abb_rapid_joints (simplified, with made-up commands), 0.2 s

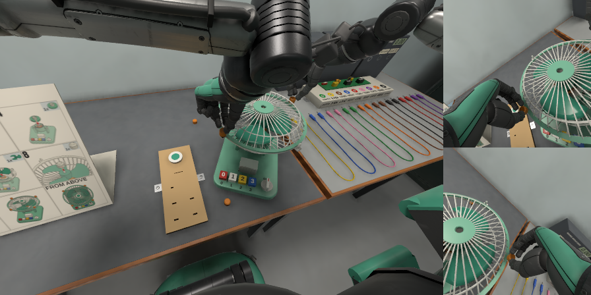R joints 79 94 -56 120 86 -66 21, 471 -360 204, 0 0 -100, 99 15 0, 8, tips 15 35 124, 24 58 125, 6 58 126, -10 40 66, -21 39 59. L joints 120 2 -90 105 75 -98 110, 397 -122 204, -1 0 -100, -99 -15 0, 7, tips 15 -36 125, 24 -59 125, 6 -58 125, -10 -40 66, -22 -39 59. Torso joints 203. Base. Camera 154 -26 444, 59 -23 -78, -30 -95 5
T_ROB_R: MoveAbsJ [79.3,93.7,-55.5,120.3,85.6,-66.0,20.6], v10, fine, tool0;
T_ROB_R: g_MoveTo 7.7;
T_ROB_R: Set_thumb [15.4,35.1,124.4];
T_ROB_R: Set_index [23.7,57.6,125.4];
T_ROB_R: Set_middle [6.3,58.1,125.6];
T_ROB_R: Set_ring [-10.1,40.2,66.0];
T_ROB_R: Set_little [-21.1,39.2,59.5];
T_ROB_L: MoveAbsJ [120.3,2.1,-90.5,105.4,75.3,-98.4,109.8], v10, fine, tool0;
T_ROB_L: g_MoveTo 7.2;
T_ROB_L: Set_thumb [15.2,-36.1,124.8];
T_ROB_L: Set_index [23.8,-58.8,125.3];
T_ROB_L: Set_middle [6.2,-58.0,125.5];
T_ROB_L: Set_ring [-10.1,-39.9,65.7];
T_ROB_L: Set_little [-21.8,-39.3,59.2];
Set_torso [202.7];
Set_base [0.0,0.0,0.0];

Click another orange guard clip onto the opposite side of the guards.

T_ROB_R: MoveAbsJ [79.2,93.9,-55.7,120.5,85.6,-65.8,20.7], v10, fine, tool0;
T_ROB_R: g_MoveTo 4.3;
T_ROB_R: Set_thumb [15.4,36.1,124.4];
T_ROB_R: Set_index [23.7,56.7,125.5];
T_ROB_R: Set_middle [6.3,57.1,125.6];
T_ROB_R: Set_ring [-10.2,40.2,66.2];
T_ROB_R: Set_little [-20.7,39.3,59.5];
T_ROB_L: MoveAbsJ [120.2,2.1,-90.6,105.4,75.2,-98.3,109.8], v10, fine, tool0;
T_ROB_L: g_MoveTo 0.0;
T_ROB_L: Set_thumb [16.2,-47.1,120.8];
T_ROB_L: Set_index [22.8,-53.8,123.3];
T_ROB_L: Set_middle [6.3,-53.0,122.5];
T_ROB_L: Set_ring [-10.1,-40.9,63.7];
T_ROB_L: Set_little [-20.8,-39.3,58.2];
Set_base [-0.1,0.0,0.0];
